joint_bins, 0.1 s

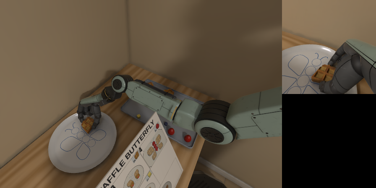R joints -25 28 63 34 -57 -7, 626 415 26, -26 43 -87, 85 53 0, 31, tips 20 21 148, 19 90 150, 8 53 77, -14 51 69. Torso joints 727. Base. Camera 217 390 593, 57 -36 -74, -52 -85 2

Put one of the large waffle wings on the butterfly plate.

128 128 128 128 128 128 71 128 128 128 128 128 128 128 128 128 128 128 128 128 128 128 128
